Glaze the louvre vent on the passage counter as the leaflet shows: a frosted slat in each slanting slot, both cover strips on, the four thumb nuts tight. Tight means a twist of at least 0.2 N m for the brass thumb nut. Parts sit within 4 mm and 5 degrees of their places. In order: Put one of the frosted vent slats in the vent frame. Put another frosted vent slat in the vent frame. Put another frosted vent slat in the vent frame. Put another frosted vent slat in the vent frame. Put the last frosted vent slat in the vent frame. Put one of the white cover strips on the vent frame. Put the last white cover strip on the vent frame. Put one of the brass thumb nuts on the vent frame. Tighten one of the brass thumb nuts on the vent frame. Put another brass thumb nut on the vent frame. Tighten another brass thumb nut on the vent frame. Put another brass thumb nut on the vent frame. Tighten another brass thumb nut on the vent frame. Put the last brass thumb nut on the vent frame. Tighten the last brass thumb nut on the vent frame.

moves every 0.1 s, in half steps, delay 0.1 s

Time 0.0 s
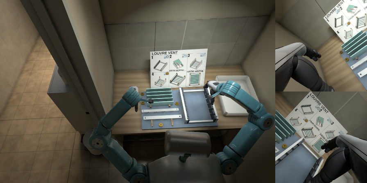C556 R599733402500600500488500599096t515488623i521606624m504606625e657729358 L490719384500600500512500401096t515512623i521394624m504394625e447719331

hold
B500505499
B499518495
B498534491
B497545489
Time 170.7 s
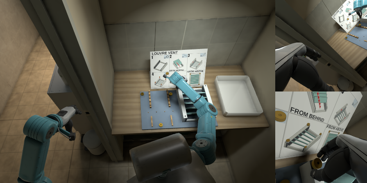C556 R569781454500600500565500576034t515522624i521571625m504571625e599750380 L429677330500600500493500400096t515512623i521394624m504394625e405684266

R501500498500394500500
R501498498500390500500t500501500i500499500m500499500e584468464
R500498500500390503500t500504500i500497500
R500498500500396503500t500501500i500499500
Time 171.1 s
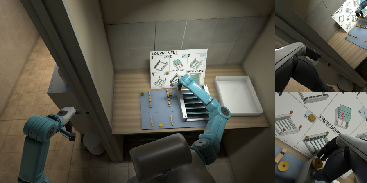C556 R569781453501600499502501600034t515523624i521571625m504571625e612747374 L430677330500600500492500400096t515512623i521394624m504394625e405684266

R502498501503432502500t500505499i500497499m500499500
R502498501t500499500i500501500
hold
hold
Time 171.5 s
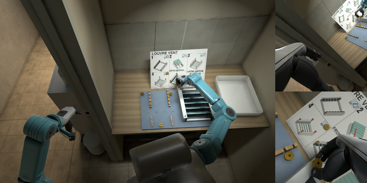C556 R569780454500600501463499593030t515525624i521570625m504570625e618743371 L430677330500600500493500400096t515512623i521394624m504394625e405684266

hold
Rt500502500i500498500m500498500
R500500500498498499500t500504500i500496500m500496500
Ri500496500
Rt500503500i500496500m500496500
Rt500503500i500496500m500496500
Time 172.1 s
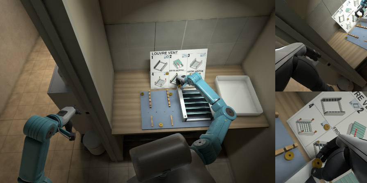C556 R569780454500600500463500593025t515527624i521567625m504567625e618743371 L430677330500600500492500400096t515512623i521394624m504394625e405684266

Ri500495500m500496500
Rt500498500i500501500m500496500
Rm500496500
Rt500501500i500498499m500501500
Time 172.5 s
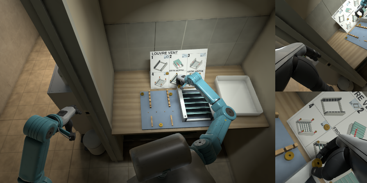C556 R569780454500600500463500593023t515526624i521566625m504562625e618743371 L430677330500600500492500400096t515512623i521394624m504394625e405684266

Rt501514496i499489497m500497498
Rt503527491i499481494m501493496
Rt503527491i499481494m501491497
R500500500500508500500t503524492i499482494m500492497
R500500500500544500500
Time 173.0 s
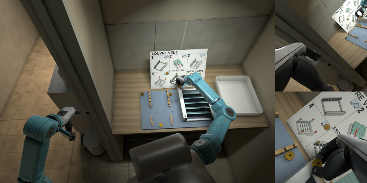C556 R569780453500600500463500593018t515530624i521563625m504561625e618743371 L430677330500600500492500400096t515512623i521394624m504394625e405684266

R500502500500582500500t503524491
R500502500500604500500t505528489i499481492m501492496
R500500500500610500500t508531487i499478491m501492496
R502500501500612500500t512533486i498476490m501490496
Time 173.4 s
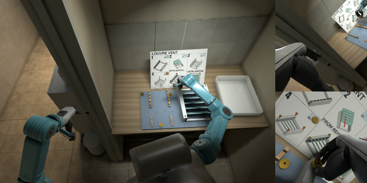C556 R569781454500600500521500598015t507531623i522562625m504561624e609748376 L430677329500600500493500400096t515512623i521394624m504394625e405684266

R500500500501608498500t513526490i497482493m501491497
R496498499501572498500t506509498i499493498m500499500
Rt500492502i503504501m499508503
Rt496482505i502511503m499510502
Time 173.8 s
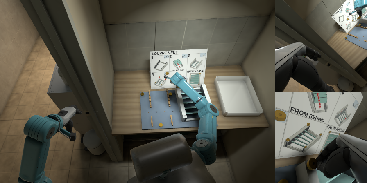C556 R570781453500600501573500568000t512546619i520553622m505555622e597750381 L430677330500600500492500400096t515512623i521394624m504394625e405684266

R496500499498500499500t498482504i502511502m500509501
Rt500485503i501507501m500506501
Rt503488501i501507500m500506500
Rt506490501i499505500m500505500
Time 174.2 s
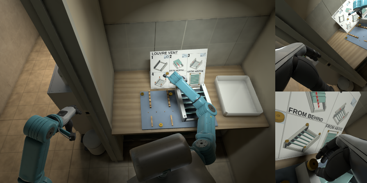C556 R570781453500600500575500566023t507528623i522566625m504566625e595750381 L430677330500600500493500400096t515512623i521394624m504394625e405684266

Rt508492501i499504500m500504500
Rt505498501
Rm500501501
Rt501502501m500501501
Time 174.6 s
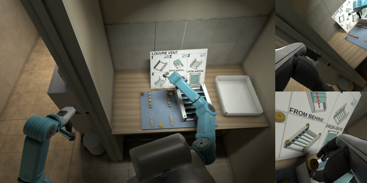C556 R569780453500600500575500566035t515521624i521571625m504571625e595750381 L430677330500600500493500400096t515512623i521394624m504394625e405684266

hold
Rt501502500
R500500500
R500498500
R500490500t501502500
R502478501
R502470501
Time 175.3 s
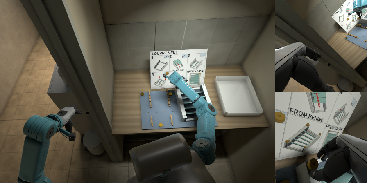C556 R569779453500600500575500567035t515522624i521571625m504571626e595750382 L430677330500600500492500400096t515512623i521394624m504394625e405684266

R500470500t500501500
R500480500
Rt500499500
hold
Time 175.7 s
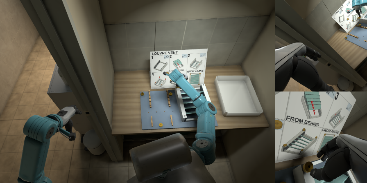C556 R570774453500600500575500566033t515523624i521571625m504571626e595748382 L430677330500600500492500400096t515512623i521394624m504394625e405684266

R500500500
hold
R492506501
R485512504
R488518504
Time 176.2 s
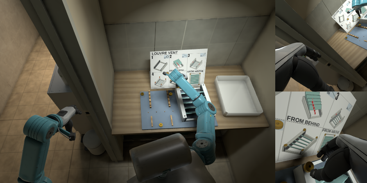C556 R569775454500600500575500566034t515522624i521571625m504571626e594748382 L430677329500600500492500400096t515512623i521394624m504394625e405684266

R496522502e504502498
R502524501
R502522501
R498516499
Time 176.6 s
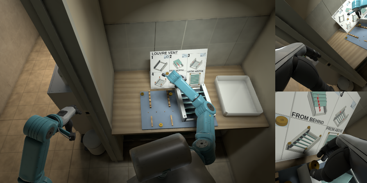C556 R568780454500600500575500566034t515522624i521571625m504571626e594749382 L430677330500600500492500400096t515512623i521394624m504394625e405684266

hold
hold
hold
R496500499
R491500499500492500500
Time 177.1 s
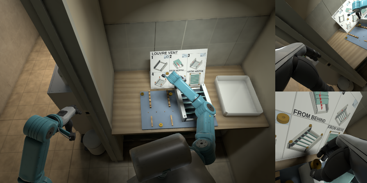C556 R568781454500600500575500566034t515522624i521571625m504571626e594750382 L430677330500600500492500400096t515512623i521394624m504394625e405684266

R491500499500454500500
R497500500499414502500
R501498498499394502500
R501498498502388501500t500501500m500499500
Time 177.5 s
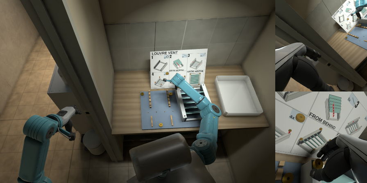C556 R566781454500600499541500591034t515522624i521571625m504571626e601750379 L430677330500600500492500400096t515512623i521394624m504394625e405684266

R500500497502388501500t500505499i500498500m500498499
R500498500500396503500t500502500i500499500m500499500
R502496501500434503500
hold
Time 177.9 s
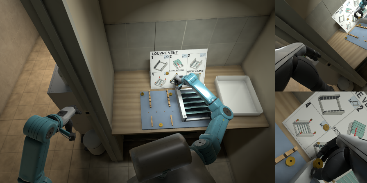C556 R566781454500600500465500594031t515524624i521570625m504570625e615745373 L430677330500600500492500400096t515512623i521394624m504394625e405684266

hold
hold
R502500501500500500500
Rt500503500i500498500m500497500
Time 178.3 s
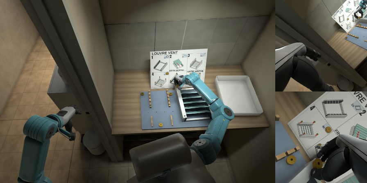C556 R566781454500600500463500593031t515524624i521570625m504570625e616745372 L430677330500600500493500400096t515512623i521394624m504394625e405684266

R500500500t500505500i500496500m500495500
Rm500495500
Rt500505500i500496500m500494500
Rt500499500i500496500m500494500
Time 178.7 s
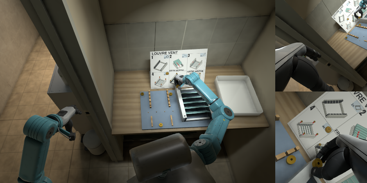C556 R566781454500600500463500593024t515528625i521566625m504566626e616745372 L430677330500600500492500400096t515512623i521394624m504394625e405684266

Rt500499500i500496500m500494500
Rt500502500i499500500m500499500
Rt501517496i499492498m501496498
Rt503530489i499484494m501492496
Rt504538483i499477491m501488494
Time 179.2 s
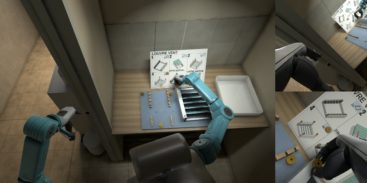C556 R566780454500600500463500593020t515528625i521564625m504562626e616745372 L430677330500600500492500400096t515512623i521394624m504394625e405684266

R500500500500506500500t504536484
R500500500500542500500t505536483i499477490m500486493
R500500500500582500500
R500500503500604500500e453516526
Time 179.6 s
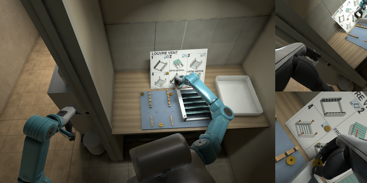C556 R566781453500600500475500597017t513531624i522563625m504562625e615745373 L430677329500600500493500400096t515512623i521394624m504394625e405684266

R500500503500610500500
R500500503500612500500t513534484m502487495
R498498503501608498500t513527490i495482493m501491497
R500498500500572497500t508510498i498495499m500496499
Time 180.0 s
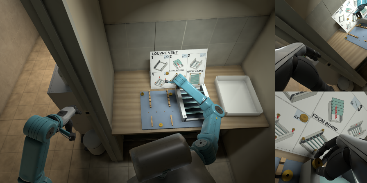C556 R566781454499600500550501587012t504534622i526560624m503560624e602749379 L430677329500600500493500400096t515512623i521394624m504394625e405684266

R497498500498528499500t503499501i500502501m499501500
R497498500498506499500t503497501i500502500m500503500
Rt504497501i500502500m500503500
Rt503497500i500502499m500503499
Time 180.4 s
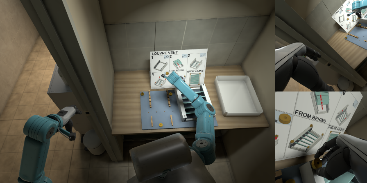C556 R567780454500600500575500567014t504532623i526562625m503560625e593750382 L430677330500600500492500400096t515512623i521394624m504394625e405684266

Rt503494500i500505500m500506500
Rt507490500i498510500m500510500
Rt508492501i497508501m501508501
Rt506496501i497504501
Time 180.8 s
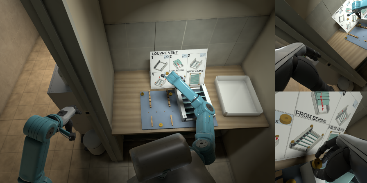C556 R566780454500600500575500567031t510524623i525570625m503569624e593750382 L430677330500600500492500400096t515512623i521394624m504394625e405684266

Ri497500501
Ri498499500
Rt501501500
hold
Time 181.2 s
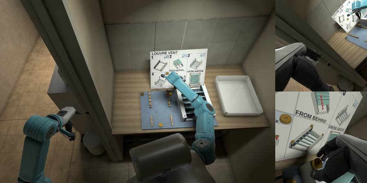C556 R566780454500600500575500567034t514522624i521571626m504571625e593750382 L430677330500600500492500400096t515512623i521394624m504394625e405684266

hold
R500482500
R500462500
R500446500
R500442500
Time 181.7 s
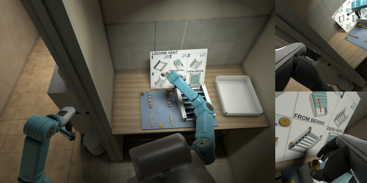C556 R566775454500600500575500567034t515522624i521571625m504571625e592747383 L430677330500600500493500400096t515512623i521394624m504394625e405684266

R500450500
R500464500
R500482500
R500494500
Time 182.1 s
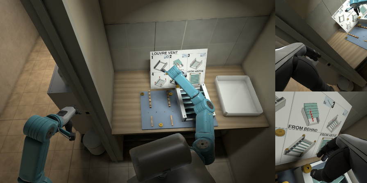C556 R566766454500600500575500567034t515522624i521571625m504571625e591744385 L430677330500600500492500400096t515512623i521394624m504394625e405684266

hold
hold
hold
Re494508498
Re485520497
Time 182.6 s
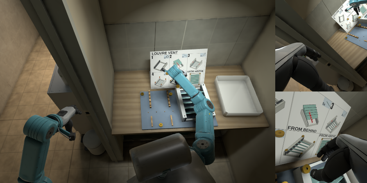C556 R566765454500600500575500567034t515522624i521571625m504571625e591745385 L430677330500600500492500400096t515512623i521394624m504394625e405684266

Re476528496
Re473528496
Re476524496
hold
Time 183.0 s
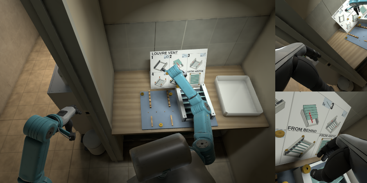C556 R566766454500600500575500567034t515522624i521571625m504571625e586750384 L430677330500600500492500400096t515512623i521394624m504394625e405684266

hold
hold
B499498501
B494489504
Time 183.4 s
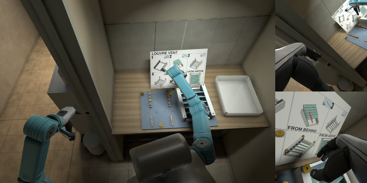C556 R566766454500600500575500567034t515522624i521571625m504571625e585750384 L430677329500600500493500400096t515512623i521394624m504394625e405684266

B486476509
B479465513
B477462514
B480468513
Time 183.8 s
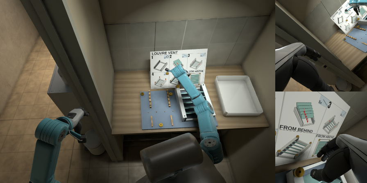C556 R576765455500600500572500569034t515522624i521571625m504571625e597750386 L444677326500600500496500400096t515512623i521394624m504394625e421684262

B488481508
hold
hold
hold
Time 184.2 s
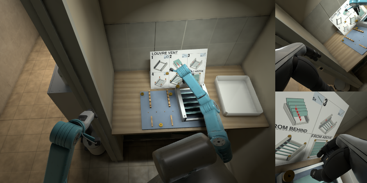C556 R578766455500600500571500570034t515522624i521571625m504571625e601750387 L448677325500600500498500400096t515512623i521394624m504394625e427684260

hold
hold
hold
hold
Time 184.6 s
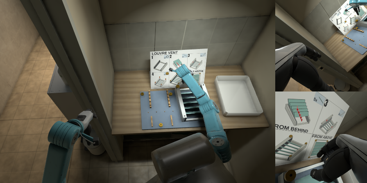C556 R578766455500600500571500570034t515522624i521571625m504571625e600750387 L448677325500600500497500400096t515512623i521394624m504394625e426684260

R483500493500486500500
R463500486500470500500
R445500481500456500500
R434500479500448500500
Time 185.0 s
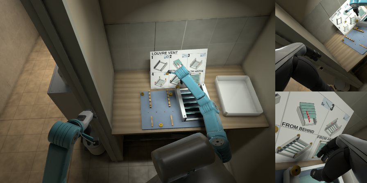C556 R573766454500600500560500580034t515522624i521571625m504571625e601751386 L448677325500600500497500400096t515512623i521394624m504394625e426684260

R433502477500444500500
R433510477499444502500
R441538480499450502500
R453564484499460502500
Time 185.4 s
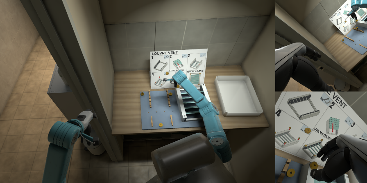C556 R559767449500600500524500597034t515522624i521571625m504571625e601755385 L448677325500600500497500400096t515512623i521394624m504394625e426684260

R474578492499478502500
R492576497
R498562499502500501500
R500548500e512514489
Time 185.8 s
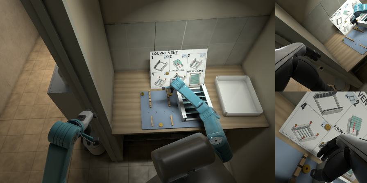C556 R554783447500600499510500599034t515522624i521571625m504571625e603762380 L448677325500600500497500400096t515512623i521394624m504394625e426684260

R500538500
R502530501
R500518500
hold
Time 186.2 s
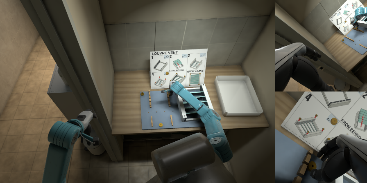C556 R554791448500600500510500599034t515522624i521571625m504571625e605765378 L448677325500600500497500400096t515512623i521394624m504394625e426684260

hold
hold
R500512500
R499526502
R499532502
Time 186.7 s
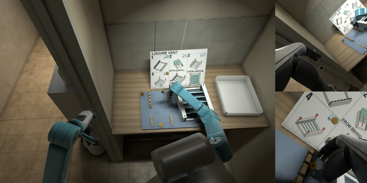C556 R554792448500600500510500599034t515522624i521571625m504571625e605766378 L448677325500600500497500400096t515512623i521394624m504394625e426684260

R498526499
R498516499
R500506500
hold
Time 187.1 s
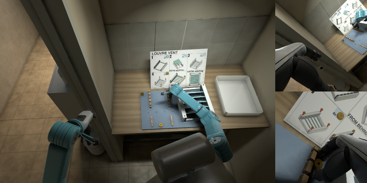C556 R554797448500600500510500599034t515522624i521571625m504571625e605767377 L448677325500600500497500400096t515512623i521394624m504394625e426684260

Rt500502500i500497500m500498500
Rt500504500i500495500m500496500
Ri500495500m500495500
Rt500504500i500495500m500495500
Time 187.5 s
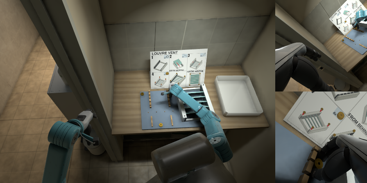C556 R554797448500600500510500599028t515525624i521567626m504568625e605767377 L448677325500600500497500400096t515512623i521394624m504394625e426684260

Rt500504500i500495500m500495500
Ri500495500m500495500
Rt500504500i500494500m500495500
Rt500501500i500498499m501500500
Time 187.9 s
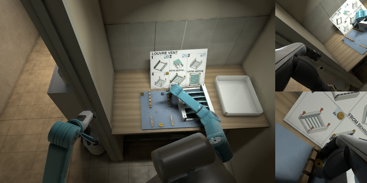C556 R554797448500600500510500599021t515527624i521563626m504563625e605767377 L448677325500600500497500400096t515512623i521394624m504394625e426684260

Rt501506498i499496498m500500499
Rt501511497i499494498m500499499
Rt501512497i499493498m500497499
Ri500492498m500496499
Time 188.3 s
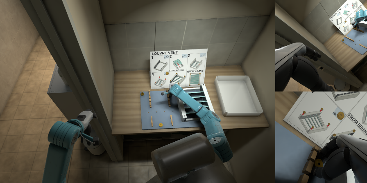C556 R554797448500600500510500599019t515529624i521563626m504563625e605767377 L448677325500600500497500400096t515512623i521394624m504394625e426684260

hold
Rt501511497
hold
hold
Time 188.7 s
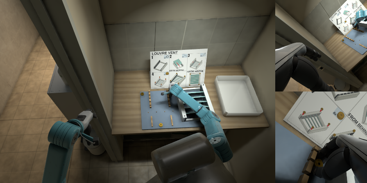C556 R554797448500600500510500599019t515529624i522562625m504563625e605767377 L448677325500600500497500400096t515512623i521394624m504394625e426684260

Re484516491
Re467532482
R500500500e456540476
Re451536476
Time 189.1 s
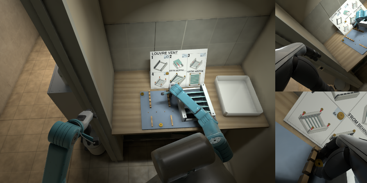C556 R554797448500600500510500599019t515529624i522562625m504563625e602771375 L448677325500600500497500400096t515512623i521394624m504394625e426684260

Re448532473
Re445528474
Re458520480
hold
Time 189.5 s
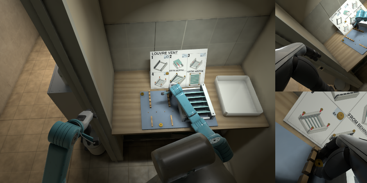C556 R554797448500600500510500599019t515529624i522562625m504563625e589779368 L448677325500600500497500400096t515512623i521394624m504394625e426684260

hold
hold
R500474500
R500448500
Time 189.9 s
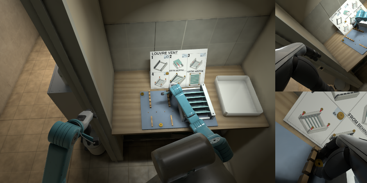C556 R554795448500600500510500599019t515529624i522562625m504563625e588778369 L448677325500600500497500400096t515512623i521394624m504394625e426684260

R500424500
R502412501500498500500
R513408502498492499500
R528414505500484500500
